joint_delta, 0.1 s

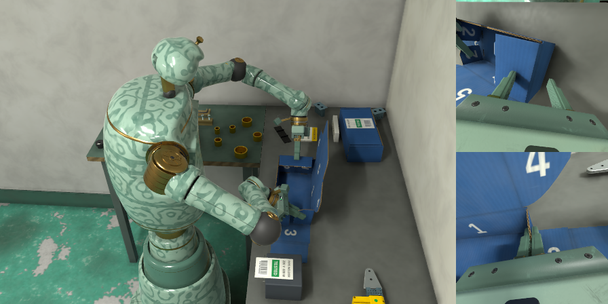R joints 71 23 -111 111 36 -110 148, 478 -79 55, 82 -6 -57, -7 -100 -1, 2. L joints 79 49 -89 86 128 -75 38, 501 211 90, -8 -48 -88, 17 86 -48, 64. Torso joints 321. Base. Camera 260 -1200 1222, -2 79 -61, 100 -2 -5

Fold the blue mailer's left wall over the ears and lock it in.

R498497491490493512497501 L537482458573361529635496 B500500500
